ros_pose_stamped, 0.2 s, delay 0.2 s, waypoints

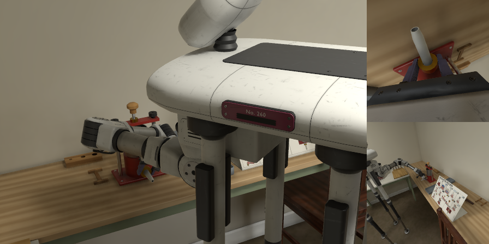R 742 -319 52, 53 -2 -85, 48 83 28, 45. Base. Camera -330 824 894, 56 -74 -38, -81 -59 -5
pose: {position: {x: 0.7424, y: -0.3190, z: 0.0518}, orientation: {x: 0.282, y: 0.918, z: 0.071, w: 0.268}}
gripper: {position: 0.0448}
base: {forward: 0.0000, left: 0.0000, turn_left: 0.000}

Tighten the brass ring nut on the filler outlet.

pose: {position: {x: 0.7418, y: -0.3207, z: 0.0528}, orientation: {x: 0.336, y: 0.777, z: 0.418, w: 0.329}}
gripper: {position: 0.0328}
base: {forward: -0.0001, left: 0.0006, turn_left: 0.000}
